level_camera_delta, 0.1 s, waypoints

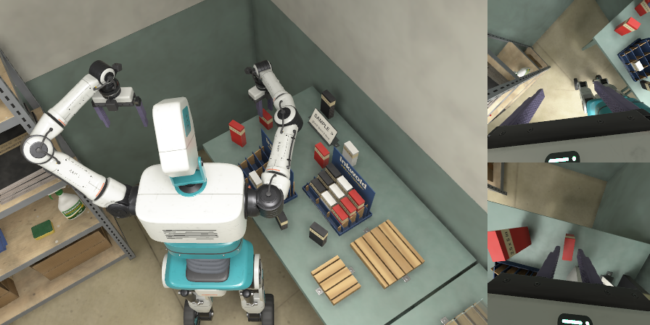R -37 1615 1279, 0 100 0, 80 0 60, 44. L -526 1304 1010, 0 100 0, 100 0 -4, 128. Base. Camera 1716, -7 84 53, 100 8 0

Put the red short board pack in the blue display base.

R501520500500501500500 L500500500
